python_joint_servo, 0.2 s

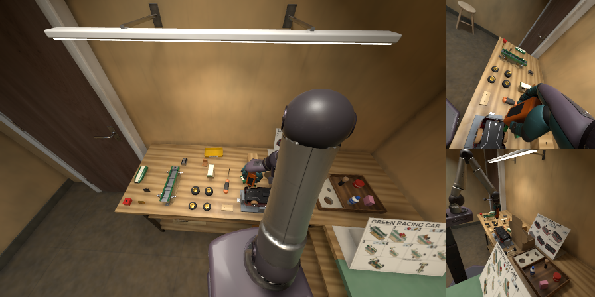R joints 15 23 -16 125 -120 -50 46, 389 -55 276, -1 -2 -100, 53 85 -2, 36, tips 17 21 124, 20 72 125, 3 72 125, -13 71 121, -28 67 109. Torso joints 861. Base. Camera 21 142 926, 67 -10 -73, -15 -99 0
arm.servo_j([0.256, 0.402, -0.275, 2.179, -2.093, -0.875, 0.795])
arm.gripper.move(0.036)
arm.move_thumb(0.017, 0.021, 0.124)
arm.move_index(0.020, 0.072, 0.125)
arm.move_middle(0.003, 0.072, 0.125)
arm.move_ring(-0.013, 0.071, 0.121)
arm.move_little(-0.028, 0.067, 0.109)
torso.move(0.861)
base.move(0.000, 0.000, 0.000)

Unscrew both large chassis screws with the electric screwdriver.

arm.servo_j([0.269, 0.417, -0.273, 2.176, -2.086, -0.874, 0.775])
arm.gripper.move(0.021)
arm.move_thumb(0.019, 0.056, 0.113)
arm.move_index(0.020, 0.051, 0.120)
arm.move_middle(0.004, 0.062, 0.122)
arm.move_ring(-0.012, 0.067, 0.121)
